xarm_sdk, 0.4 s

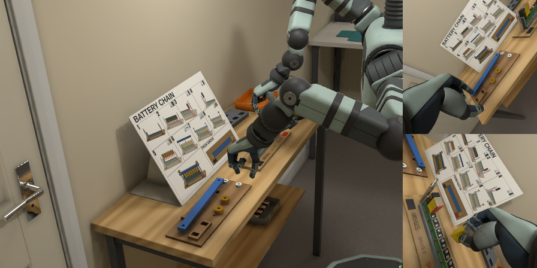R 440 -82 938, 1 -1 -100, 99 15 0, 12, tips 13 27 104, 19 52 105, 5 51 105, -8 36 47. L 413 419 993, -1 0 -100, -94 35 1, 16, tips 13 -19 105, 13 -60 105, 5 -36 62, -9 -34 55. Base. Camera 204 1479 1623, 26 -86 -43, -97 -25 -7
right.set_servo_cartesian([440.2, -81.8, 938.0, 179.7, 0.7, 98.5])
right.set_gripper_position(128)
right.move_thumb(12.5, 26.7, 104.3)
right.move_index(19.4, 51.7, 105.1)
right.move_middle(4.7, 51.2, 105.4)
right.move_ring(-8.5, 35.9, 47.0)
left.set_servo_cartesian([412.7, 419.4, 992.5, 179.6, 0.0, -110.5])
left.set_gripper_position(171)
left.move_thumb(13.2, -19.2, 104.9)
left.move_index(12.8, -59.6, 105.3)
left.move_middle(4.8, -36.4, 62.4)
left.move_ring(-8.6, -33.9, 55.0)
base.move(0.0, 0.0, 0.0)

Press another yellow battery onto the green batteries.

right.set_servo_cartesian([439.9, -30.4, 917.1, 179.5, 0.1, 76.8])
right.set_gripper_position(0)
right.move_thumb(14.5, 45.6, 97.3)
right.move_index(18.1, 42.3, 102.0)
right.move_middle(4.4, 41.3, 101.2)
right.move_ring(-8.5, 35.2, 47.2)
left.set_servo_cartesian([412.6, 419.4, 992.6, 179.7, 0.0, -110.5])
left.set_gripper_position(175)
left.move_thumb(13.1, -19.3, 104.9)
left.move_index(13.0, -59.1, 105.4)
left.move_middle(4.7, -36.5, 62.6)
left.move_ring(-8.6, -33.5, 54.3)
